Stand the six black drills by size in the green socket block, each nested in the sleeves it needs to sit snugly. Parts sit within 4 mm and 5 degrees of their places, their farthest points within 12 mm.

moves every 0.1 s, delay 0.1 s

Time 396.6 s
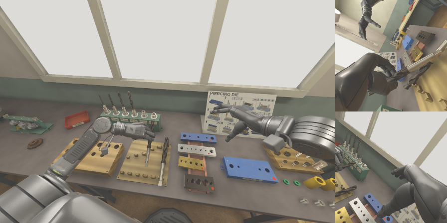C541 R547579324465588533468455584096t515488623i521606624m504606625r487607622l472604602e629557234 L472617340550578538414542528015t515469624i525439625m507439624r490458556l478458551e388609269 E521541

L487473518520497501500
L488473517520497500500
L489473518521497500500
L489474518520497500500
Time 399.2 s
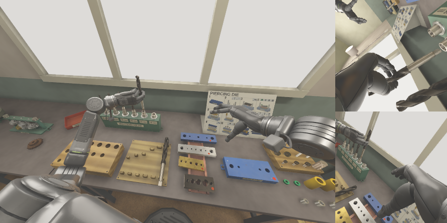C541 R547579324465588533468456584096t515488623i521606624m504606625r487607622l472604602e629557233 L457582387538500593407500538015t516469624i525439625m507438624r490457556l478458551e402615287 E521541

L501497498
hold
hold
L500500498
L500503497500500501500
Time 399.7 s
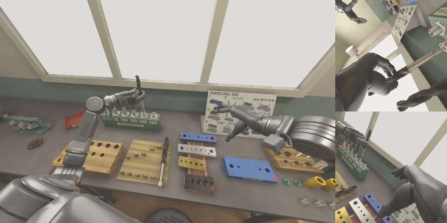C541 R547579324465588533468456584096t515488623i521606624m504606625r487607622l472604602e629557233 L457582387538500593407500538015t516469624i525439625m507438624r490457556l478458551e402615286 E521541

L500506497t503473489m498511496
L500505498
hold
hold
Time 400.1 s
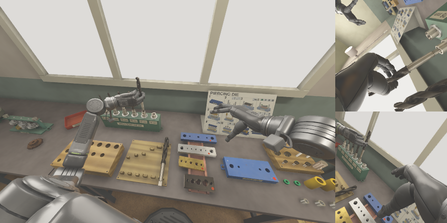C541 R547579324465588533468455584096t515488623i521606624m504606625r487607622l472604602e629557233 L456584387537501593407500537015t516469624i524439625m506439625r490457556l478458551e403616285 E521541

L501500499
hold
hold
L500502499t504470487i497516494m500512494
L500503499t504469486m500513494
